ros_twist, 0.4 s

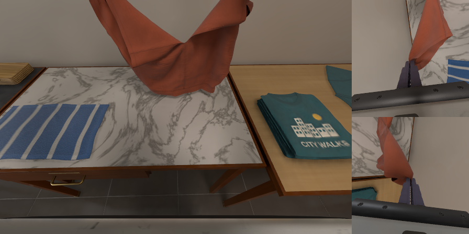R 663 -201 633, 64 2 -77, 77 1 64, 4. L 653 218 633, 64 1 -77, -77 -2 -64, 3. Base. Head 0 52. Camera 146 0 684, 62 0 -79, 0 -100 0

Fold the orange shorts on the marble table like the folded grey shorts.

right_twist: {linear: {x: -0.006, y: 0.010, z: 0.123}, angular: {x: 0.00, y: -0.07, z: 0.00}}
right_gripper: {position: 0.001}
left_twist: {linear: {x: -0.004, y: -0.009, z: 0.123}, angular: {x: -0.01, y: -0.09, z: 0.00}}
left_gripper: {position: 0.005}
cmd_vel: {linear: {x: 0.000, y: 0.000}, angular: {z: 0.000}}
head: {pan: 0.00, tilt: 0.00}
